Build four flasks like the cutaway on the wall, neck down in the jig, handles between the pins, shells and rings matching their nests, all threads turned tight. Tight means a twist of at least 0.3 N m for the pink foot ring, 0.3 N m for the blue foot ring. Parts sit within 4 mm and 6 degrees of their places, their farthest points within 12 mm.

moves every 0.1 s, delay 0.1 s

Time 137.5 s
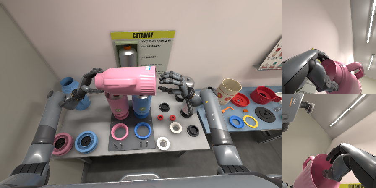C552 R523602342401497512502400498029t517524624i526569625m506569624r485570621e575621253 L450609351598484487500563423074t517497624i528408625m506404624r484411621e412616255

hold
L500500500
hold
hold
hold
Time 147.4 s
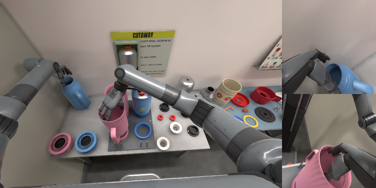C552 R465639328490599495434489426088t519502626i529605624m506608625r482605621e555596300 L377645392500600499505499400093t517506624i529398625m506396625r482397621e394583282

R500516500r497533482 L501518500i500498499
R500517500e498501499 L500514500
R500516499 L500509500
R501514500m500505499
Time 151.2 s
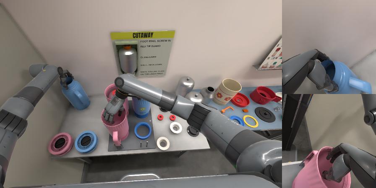C552 R463650327489599495434489426035t516522624i526574625m506572625r485572621e553598299 L377653393500600499505499400075t516497624i528408627m506404624r483408621e398585284

R503463501499502502500t501504500i500498500r500497500 L501484500
R510462503496504506500t501514497i499493499m500495499 L502473496501500497500
R520470505494506510500t500503500i500498500m500499500 L505465490501499494500
R527477506492508513500t500497500i500500501 L507460484502498492500t504463497e474491474
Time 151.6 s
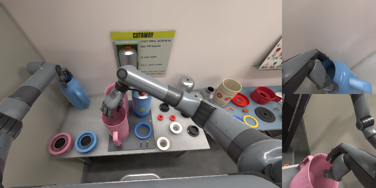C552 R465636327485599493432485428026t517527623i526570624m506569624r485570621e559596299 L377647392502600499505499400075t516497624i528408627m506404624r483408621e394584281

R529481507492509514500i500503500 L510454482502497490500
R529484508492510513500 L510452480502497488500
R528485508492510513500 L509451480502497487500
R526486507492509514500 L509452480502497486500
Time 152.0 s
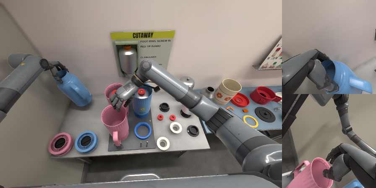C552 R476627330465592486429464440028t517525623i526569624m506569624r485570621e571601293 L381629385516599503509501400075t517498625i528408627m506404624r483408621e383580270

R526488507492509514500 L510452480503498485500
R525488507492509513500 L512453480503498485500
R524489506492509513500 L514453479503498485500
R523489505492509513500 L517455479504499484500e490490475
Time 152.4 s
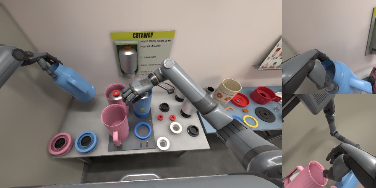C552 R487620333444581482431443455029t517524623i526570624m506569624r485570621e580605284 L386608376535593507513503401075t517498625i528408627m506404624r483408621e377575259

R523490505492510513500 L521458479505500483500
R522490506493510513500e510507480 L526465480505500482500
R521491505493509514500e508507481 L532474481505500482500
R521491505492509514500 L538486484506501482500
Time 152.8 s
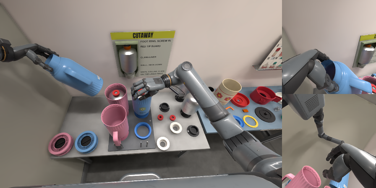C552 R497615335427566483439426472029t517524623i526570624m506569624r485570621e584609275 L396590367556582514516506401075t517498625i528408627m506404624r483408621e373573249

R520492505492509513500 L541497488506502482500
R519492505492509513500 L541503490506503482500
R519492504492509514500 L540504492506503483500
R518493504493509514500 L538504493506504483500
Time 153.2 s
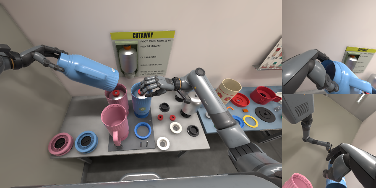C552 R505610338413548488453412489029t517524623i526570624m506569624r485570621e586612266 L414587361575563518516510402075t517498625i528408627m506404624r483408621e376582241

R517493504493509513500 L537504494506505483500
R517493503492509513500 L536507495505506483500
R517493503492509514500 L534510495505506483500
R516493503493510514500 L530514495505506483500
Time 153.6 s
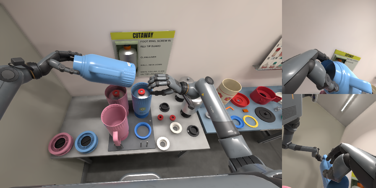C552 R512607339404528496472404505029t517524623i526570624m506569624r485570621e584616258 L430588358590541517512515402075t517498625i528408627m506404624r483408621e383595239

R515493503493510513500 L526519495505507484500
R514494502493509512500 L522522495505508484500
R513495502494507512500 L518524495504509484500
R510496502495506510500e486507487 L515525495504509485500
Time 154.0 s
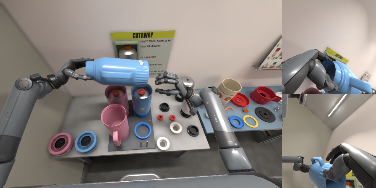C552 R519603341401509508493402518029t517524623i526570624m506569624r485570621e580620249 L442594356598516510506520402075t517498625i528408627m506404624r483408621e395608239

R506497502496505507500e485506490 L514525496503510485500
R503498501498503504500e490504494 L511523496502509486500
L508519496502508488500
L506516497502507491500
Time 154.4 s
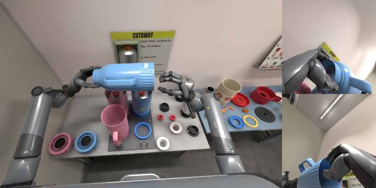C552 R522601342401498515505403523029t517524623i526570624m506569624r485570621e575622245 L448604353600494496498524403075t517498625i528408627m506404624r483408621e408616243

L505512498501506493500
L503508499500504495500
hold
L500500500
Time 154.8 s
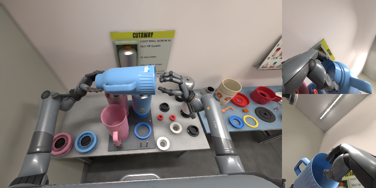C552 R522601342401498515506403523029t517524623i526570624m506569624r485570621e574622245 L450609352598483487492527404075t517498625i528408627m506404624r483408621e413618247

Lt502463496i500514501m499519499
hold
R501500500
hold
hold
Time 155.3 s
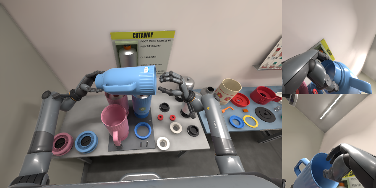C552 R523601342401498515506403523029t517524623i526570624m506569624r485570621e575622245 L450609352598482487492527404075t516498624i528408627m506404624r483408621e413618248

R498500500t500499500i500501500m500502500r500501500
R490505503498499501500t500493500i501506500m500507500r499507500
R482509507t500488500i501512500m500513500r499512500
R475509507498500501500t500483500i502516500m500516500r499516500
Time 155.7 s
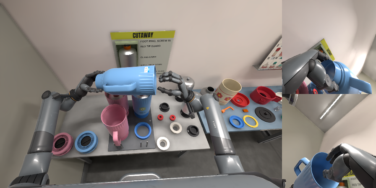C552 R521602343401498514506403524032t517523623i526571624m506571625r485571621e574622246 L450609352598483487492527404075t516498624i528408627m506404624r483408621e413618248

R472506504t500482500i502518500m500518500r499516500 Lt504463497i500514502m499520499
R477504502t500481500i502516500m500518500r498517500
R486502501t501480499i502517500m500518500r498519500
R494501500t501479496i501514499m500515500r499512500 Li500516502m499519499
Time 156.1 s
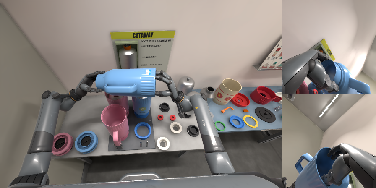C552 R511605345401497514507404526073t517503624i528592624m506592625r483591622e568623248 L450609352598483487492526404076t516498624i528406627m506405624r483408621e413618248

Rt501480494m500511500r499509499
Rt501480492i501505498m500510498r499510498
Rt501478492i501507498m500511498r499512497
Rt502476491i501508497m500513497r499514497
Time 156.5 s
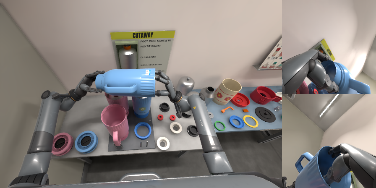C552 R509605345401497515507404526085t517499625i529601625m506600626r483598623e567623248 L450609352598483488492526404076t515499624i528406627m506405625r483408621e413618248

R499501499t502474491i501509497m500515497r499515496
Rt503472490i501510496m500515496r498516495
Rt503471490i501510496m500516496r498517494 Lt506462497i500516501m499518499
Rt503470489i501510496m500517495r498518494
Rt504470489i501509497m500517495r498519493
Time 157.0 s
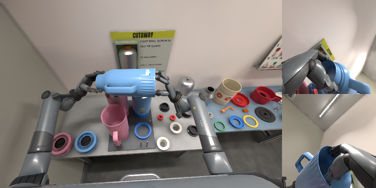C552 R509605345401497515507404526086t516500625i529602624m506601626r483601623e567624248 L450609352598483487492527404076t515499624i528407627m506405625r483408621e413618248

R500501499t504469488i501506498m500518495r498519493 Lt506462497i500513501m499518499
Rt504468487i500505499r498520492 Li500512501m499518499
R499501500t504466486i500503499m500518495r498520492 Li500512501m499518499
R499501500t504464484m500517494r498521492 Li500512501m499519499
